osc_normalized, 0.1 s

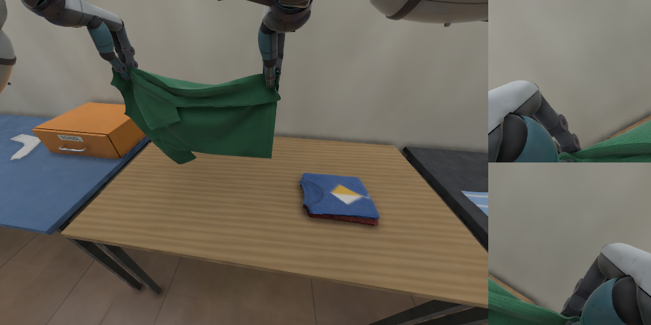R 717 14 1217, 25 0 -97, 97 1 25, 0, tips 19 47 153, 28 64 155, 5 62 154. L 718 397 1221, 25 1 -97, -97 -5 -25, 0, tips 19 -47 153, 33 -63 155, 5 -62 154. Base. Head 8 40. Camera 238 12 1337, 76 11 -64, 14 -99 0

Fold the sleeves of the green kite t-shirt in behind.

[0.000, 0.000, -0.022, 0.000, 0.000, 0.000, 1.00, 0.000, 0.000, 0.000, 0.000, 0.000, 0.000, 0.000, 0.000, 0.000, 0.000, 0.000, -0.022, 0.000, 0.000, 0.000, 1.00, 0.000, 0.000, 0.000, 0.000, 0.000, 0.000, 0.000, 0.000, 0.000, 0.000, 0.000, 0.000, 0.000, 0.000]
